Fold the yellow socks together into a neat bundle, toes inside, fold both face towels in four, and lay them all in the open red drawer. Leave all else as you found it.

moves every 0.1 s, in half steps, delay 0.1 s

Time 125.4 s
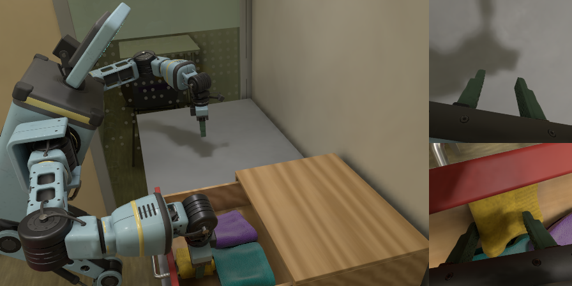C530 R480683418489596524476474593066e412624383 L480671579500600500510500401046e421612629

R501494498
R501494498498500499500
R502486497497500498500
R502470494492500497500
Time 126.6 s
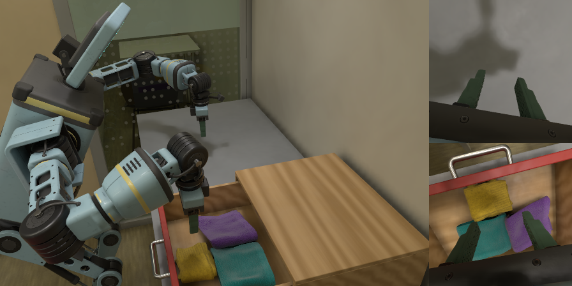C530 R478648428495599512475487596066e417620385 L480671579500600500510500401046e421612629

R477482600494500498500
R475488606494500498500e547480527 Le502500501
R475488606494500498500e553474533
R474488604492500497500
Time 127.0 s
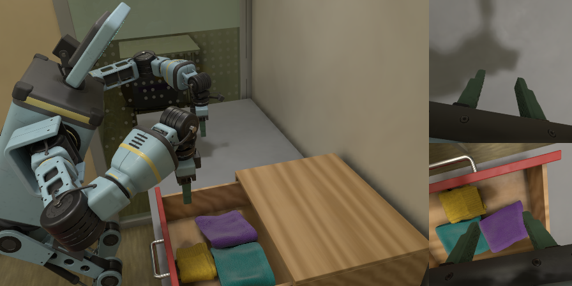C530 R473645451498600507475493597066e428616391 L480671579500600500510500401046e421612629

R473490602494500498500
R476488601494500498500
R480490582496500499500
R486494557497500498500
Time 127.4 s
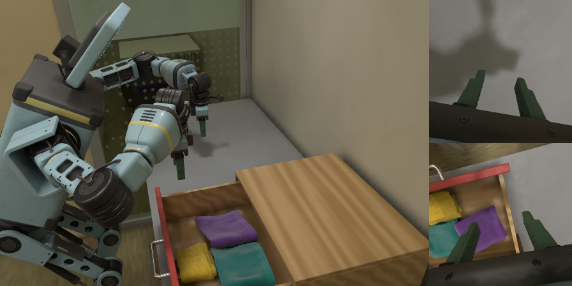C530 R468642472499600501475499597066e441611402 L480671579500600500510500401046e421612629

R492496531
hold
R500500503
hold
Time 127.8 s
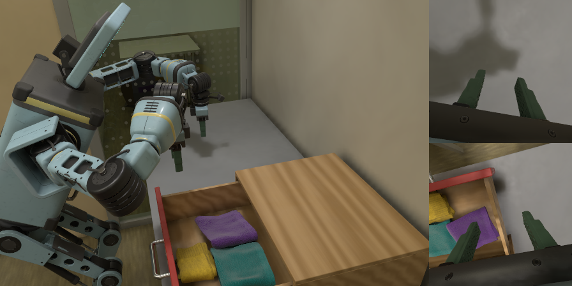C530 R466642476500600500475500597066e444610405 L480671579500600500510500401046e421612629

hold
hold
hold
hold
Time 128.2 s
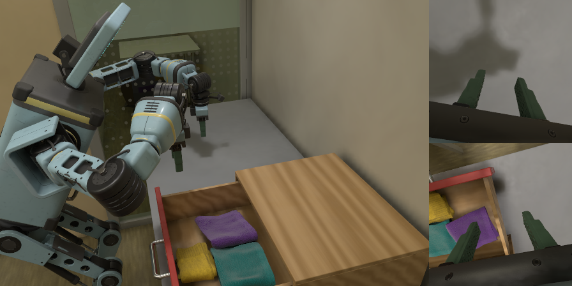C530 R467642476500600501475499597066e444610405 L480671579500600500510500401046e421612629

hold
hold
hold
hold
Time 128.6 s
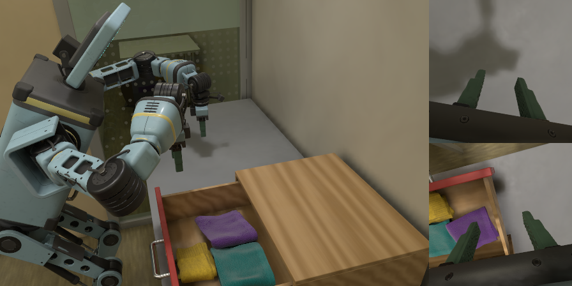C530 R467642476500600501475499597066e444610405 L480671579500600500510500401046e421612629

done
